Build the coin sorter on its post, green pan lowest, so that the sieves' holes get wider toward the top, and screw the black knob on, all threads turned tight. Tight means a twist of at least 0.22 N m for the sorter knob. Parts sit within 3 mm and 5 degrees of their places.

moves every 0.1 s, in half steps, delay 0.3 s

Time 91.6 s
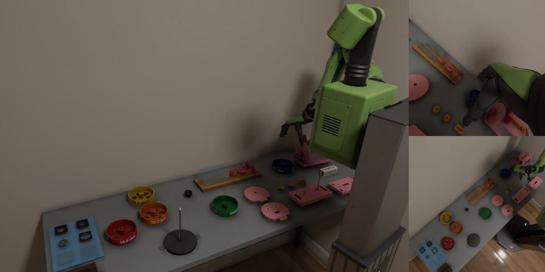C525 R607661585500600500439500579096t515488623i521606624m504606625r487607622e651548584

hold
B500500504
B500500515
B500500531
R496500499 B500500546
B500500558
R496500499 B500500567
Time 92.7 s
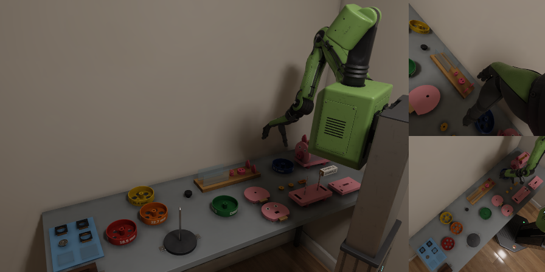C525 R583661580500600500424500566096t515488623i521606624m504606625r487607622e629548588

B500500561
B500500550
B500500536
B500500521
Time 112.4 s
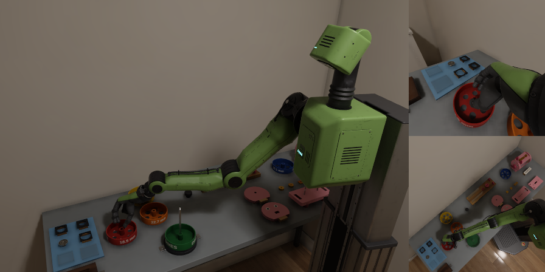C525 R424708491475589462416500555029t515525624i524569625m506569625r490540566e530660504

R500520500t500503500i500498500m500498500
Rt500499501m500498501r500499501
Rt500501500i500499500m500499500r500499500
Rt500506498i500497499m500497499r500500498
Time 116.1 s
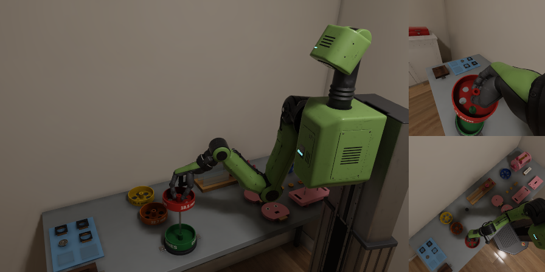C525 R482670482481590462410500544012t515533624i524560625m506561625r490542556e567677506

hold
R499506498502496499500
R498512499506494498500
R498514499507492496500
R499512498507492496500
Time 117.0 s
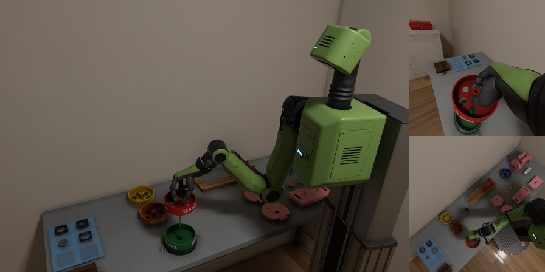C525 R482673482485592465408500540012t515533624i524560625m506561625r490542556e566677505

R500508500
hold
hold
R500532500500498500500
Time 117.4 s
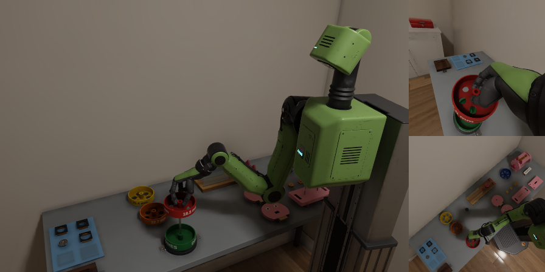C525 R482676482485593465408500539012t515533624i524560625m506561625r490542556e568677505

R500568500
R502590499500496500500
R502594499
R500588500
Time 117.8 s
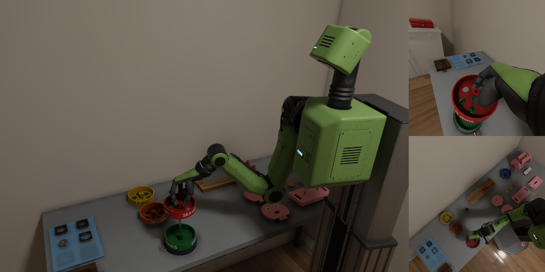C525 R482681481486593465408500538012t515533624i524560625m506561625r490542556e573678506

R501576502500498500500
R501554502
R500534500t501507498i499497499m500496498r500501500
R500514500t500502500i500499500m500499500r500501500
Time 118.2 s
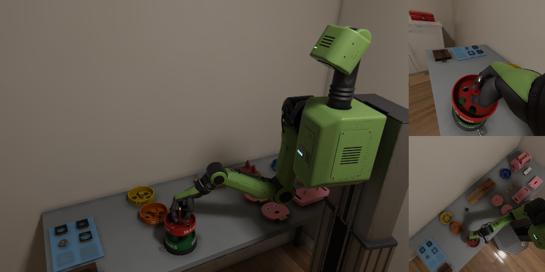C525 R482698481486593465407500537012t515533624i524560625m506561625r490542556e580678507

Rt500499500i500501500m500501500r500499500
Rt500498500i500502500m500502500r500499500
Rt500498500i500502500m500503500
Rm500502500
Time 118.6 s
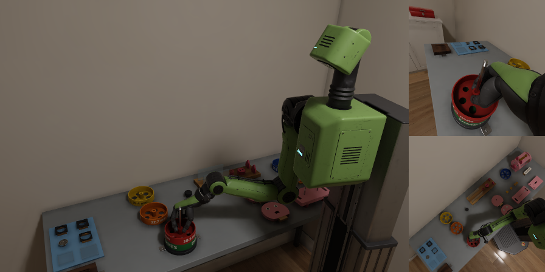C525 R482706481487593465407500536013t516533624i524560625m507561625r490543556e582678507

Ri500501500
R500500500
Rt500499500i500501500r500499502
Ri500502500r500499505
Rt500498500m500501500r500500506
R500494500t500495500i500505500m500504500r500499506
R499470502499502502500m500504500r500499505
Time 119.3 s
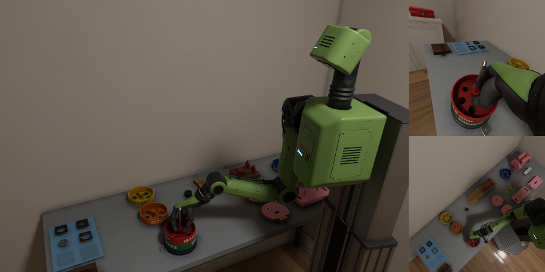C525 R482706481487593465407500536019t515530624i524563625m507564625r490541557e582678507

R497444511499506502500
R494432535495518504500r500500502
R488434564493528506500
R487456589497534503500
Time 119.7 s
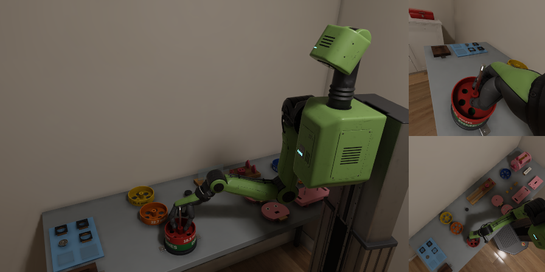C525 R482702482485592465407499537027t515526624i524568625m507568625r490540564e582678507

R488482601499536498500
R487496604499538498500
R486500602499538498500
R488500595499536498500
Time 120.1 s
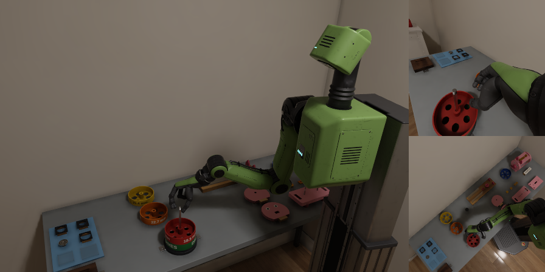C525 R479691496476591466417499555028t515525624i524569625m507568625r490540566e578676519

R489500584500532500500
R492500565500526500500
R495498545500518500500
R499498523
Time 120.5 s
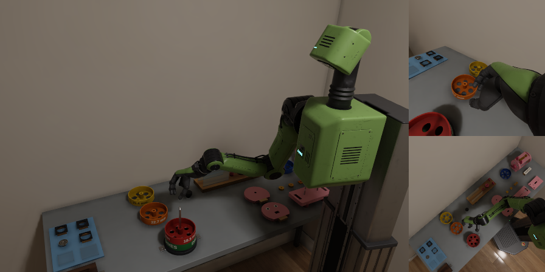C525 R476691517469591473435500576028t515525624i524569625m507568625r490540566e575670536

hold
R501498502500500500500
hold
hold
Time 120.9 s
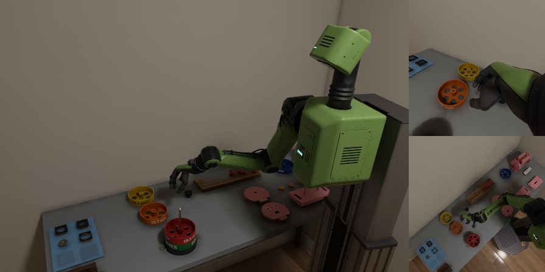C525 R475691525466591476443500582028t515525624i524569625m507568625r490540566e574666543

B499500495
B498500485
B496500473
B495500462
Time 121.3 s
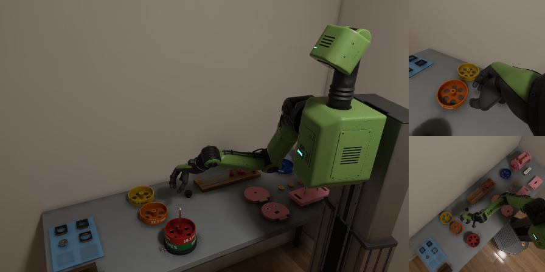C525 R475691526466591477444500583028t515525624i524569625m507568625r490540566e574666543

R502500501500500500500 B493500453
B492500444
B491501436
R502500501500502500500 B490501430
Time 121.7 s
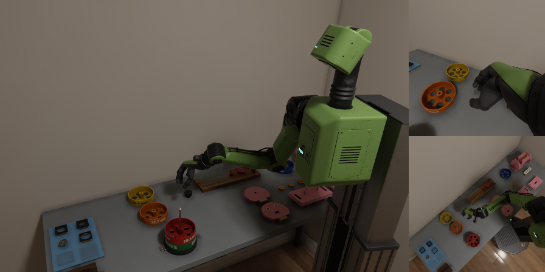C525 R483691537464591480451500587028t515525624i524569625m507568625r490540566e580666545

B489501425
B488501422
B488501419
B488501419
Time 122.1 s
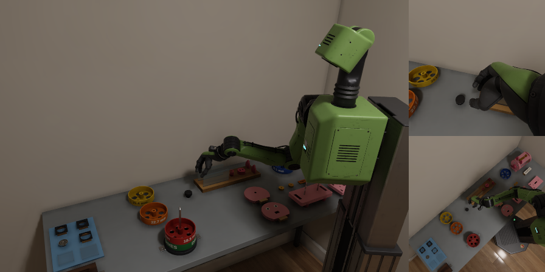C525 R504691560461591487469500595028t515525624i524569625m507568625r490540566e600666549

B488501420
B489501422
B489501425
B490501431
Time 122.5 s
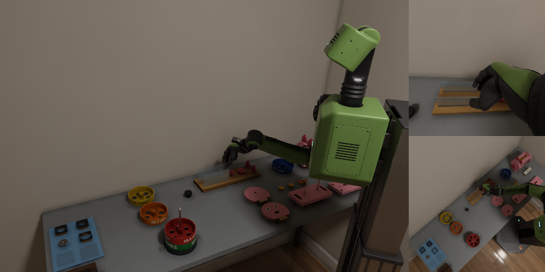C525 R535691582459591497492500600028t515525624i524569625m507568625r490540566e626666549

B491501437
B492501445
B493500454
R498498501 B495500464
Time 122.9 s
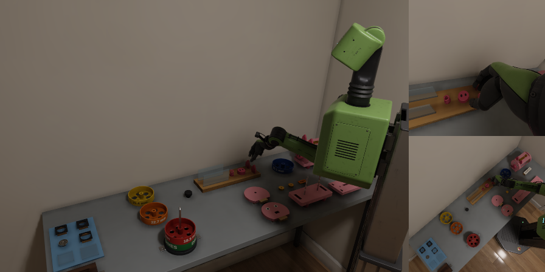C525 R567691595459591506514500599028t515525624i524569625m507568625r490540566e650666543

B496500475
R496500501 B498500485
R496500499500498500500
hold
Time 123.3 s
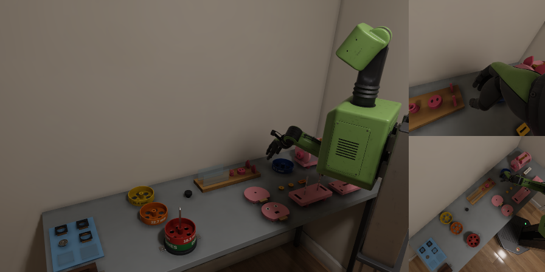C525 R589691600460591511527500596028t515525624i524569625m507568625r490540566e665666536

hold
hold
hold
R517504516502506499500
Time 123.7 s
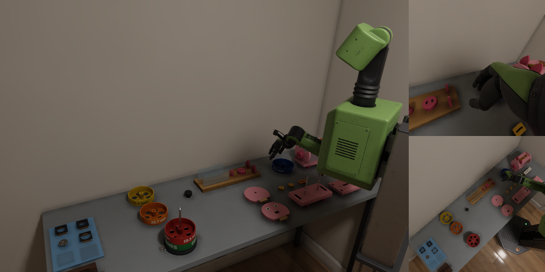C525 R589691600460591511527500596028t515525624i524569625m507568625r490540566e666666536

R535510534504512499500
R550516550504516499500
R561520559504520499500
R566524562504522501500
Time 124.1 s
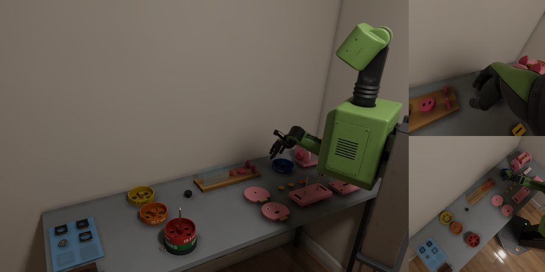C525 R592692603461591513530499596028t515525624i524569625m507568625r490540566e666666536

R564530560502524501500
R556538550501522504500
R549546538500518506500
R535544521498514507500
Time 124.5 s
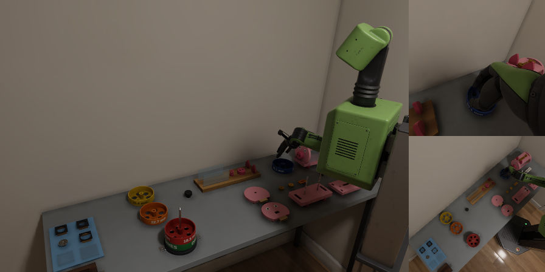C525 R606698617464590522545496589028t515525624i524569625m507568625r490540566e674659542

R521536508497508505500
R507520502
R502506501
hold
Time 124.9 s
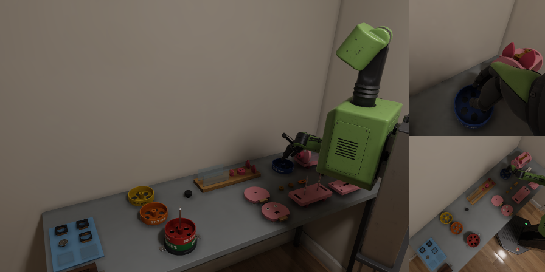C525 R613706622462589525554499584028t515525624i524569625m507568625r490540566e676658543

hold
hold
R498518499500492500500t500502500i499500500m500499500
R495538497500484500500t500506499i499497499m500497499r500500498
R495544497500484500500t500500501i499500500m499500500r500500501
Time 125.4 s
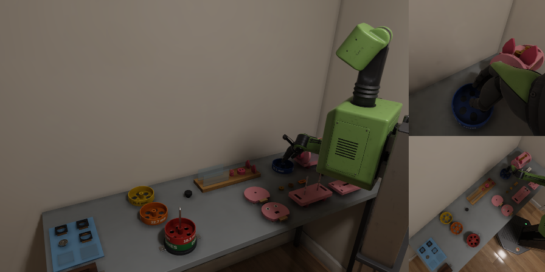C525 R613708622462589525554500584028t515525624i524569625m507568625r490540566e676658542

R498536499500488500500t500503500i500498500m500499500r500500499
R500522500t500500501m500498501r500500501
R500508500500498500500t500502499i501500500m500499500
Rt500506498i500498499m500497499r500500499
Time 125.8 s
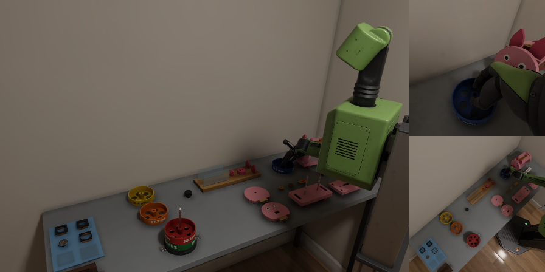C525 R613715622460589521546500589024t515528624i523567625m506567625r490540565e675660540

Rt500504500i500497500m500495500r500500501
Rt500502501m500496501
Ri500498501m500497501r500500501
Rt500503501i500497501m500502500
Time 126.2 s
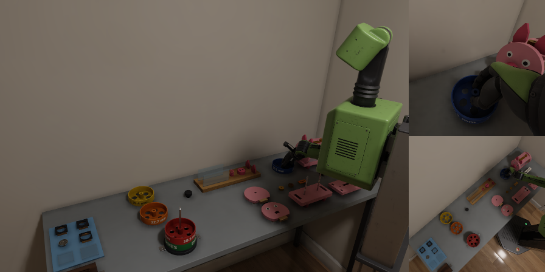C525 R612717622459589520545500589019t515531623i524566624m506565624r490540565e675660540

Rt500505500i500496501
Rt500501500i500495500
Rt500504499i500498499m500497500
Rt500508497i499496498m500494499r500500498
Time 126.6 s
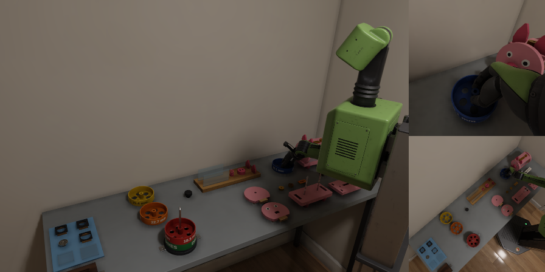C525 R613716622459589520545500589016t515532625i524563626m506563626r490540566e675660540

Rt501513496i499495498m500493498r500500497
Ri499494498
Rt501510497r500500497
Rt501508498r500500497
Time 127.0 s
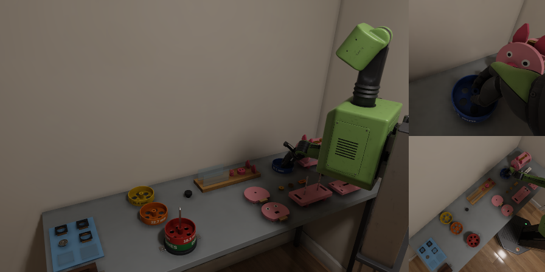C525 R613717622459589520545500589013t515534624i524562626m506561625r490540564e675660540

Ri499495499m500496499
Rr500500497
hold
R500494500
R496468499501502498500r500501498
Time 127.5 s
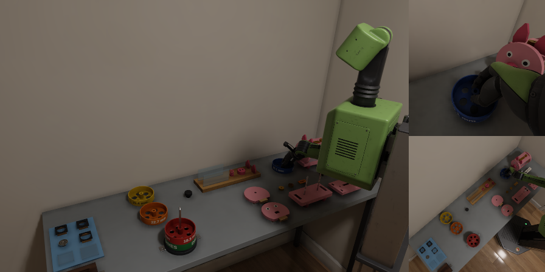C525 R613717622459589520545500589013t515534625i524562626m507561625r490540561e675660540

R489438497503504495500
R478412490505500488500
R470398482506494484500t502510497i499495498m499496498r500501499
R460396470506488486500t502511497i499494498r500501499
